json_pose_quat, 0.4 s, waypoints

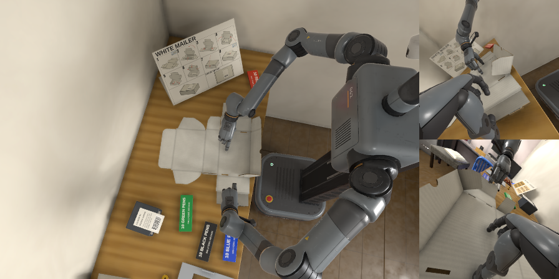R 472 -53 17, 0 2 -100, 24 97 2, 59, tips 16 -7 123, 28 95 126, 6 44 73, -13 41 66. L 423 232 52, 1 -10 -99, -16 98 -10, 26, tips 17 -18 107, 27 -77 109, 6 -44 75, -13 -41 67. Base. Camera 487 405 1309, 6 -33 -94, -99 -15 -1
{"right": {"position": [0.472, -0.053, 0.017], "rotation": [0.000, -0.121, -0.993, -0.010], "gripper": 0.059, "thumb": [0.016, -0.007, 0.123], "index": [0.028, 0.095, 0.126], "middle": [0.006, 0.044, 0.073], "ring": [-0.013, 0.041, 0.066]}, "left": {"position": [0.423, 0.232, 0.052], "rotation": [0.001, -0.081, 0.995, -0.050], "gripper": 0.026, "thumb": [0.017, -0.018, 0.107], "index": [0.027, -0.077, 0.109], "middle": [0.006, -0.044, 0.075], "ring": [-0.013, -0.041, 0.067]}, "base": [0.000, 0.000, 0.000]}

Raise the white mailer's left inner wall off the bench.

{"right": {"position": [0.471, -0.055, 0.003], "rotation": [0.002, -0.121, -0.993, 0.001], "gripper": 0.058, "thumb": [0.016, -0.003, 0.124], "index": [0.028, 0.096, 0.125], "middle": [0.006, 0.044, 0.072], "ring": [-0.013, 0.041, 0.065]}, "left": {"position": [0.422, 0.265, 0.018], "rotation": [0.005, -0.081, 0.988, -0.131], "gripper": 0.027, "thumb": [0.017, -0.017, 0.107], "index": [0.027, -0.076, 0.109]}, "base": [0.000, 0.000, -0.001]}
